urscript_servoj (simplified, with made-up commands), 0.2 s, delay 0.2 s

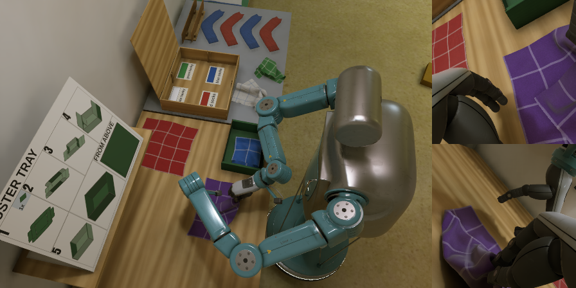R joints 75 -7 -91 105 20 -98 86, 399 150 96, 14 5 -99, 94 30 15, 0, tips 15 38 126, 21 50 126, 5 49 125. L joints 79 38 -68 86 78 -84 -23, 536 206 92, -15 36 -92, -35 85 39, 73, tips 15 -3 124, 21 -91 125, 4 -90 125. Torso joints 253. Base. Camera 358 618 1256, 13 -50 -85, -97 -25 0
right: servoj([1.3032, -0.1263, -1.5845, 1.8287, 0.3505, -1.7059, 1.4956])
right: rq_move(255)
right: set_thumb([0.015, 0.038, 0.126])
right: set_index([0.021, 0.050, 0.126])
right: set_middle([0.005, 0.049, 0.125])
left: servoj([1.3720, 0.6558, -1.1879, 1.5019, 1.3605, -1.4667, -0.4087])
left: rq_move(61)
left: set_thumb([0.015, -0.003, 0.124])
left: set_index([0.021, -0.091, 0.125])
left: set_middle([0.004, -0.090, 0.125])
set_torso([0.253])
set_base([0.000, 0.000, 0.0000])

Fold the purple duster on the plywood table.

right: servoj([1.2852, -0.1306, -1.6148, 1.8493, 0.3269, -1.7035, 1.5015])
right: set_thumb([0.019, 0.072, 0.110])
right: set_index([0.019, 0.029, 0.116])
right: set_middle([0.005, 0.041, 0.120])
left: servoj([1.3788, 0.6374, -1.2049, 1.5493, 1.3552, -1.5066, -0.3852])
left: rq_move(62)
left: set_thumb([0.015, -0.003, 0.125])
left: set_index([0.021, -0.090, 0.125])
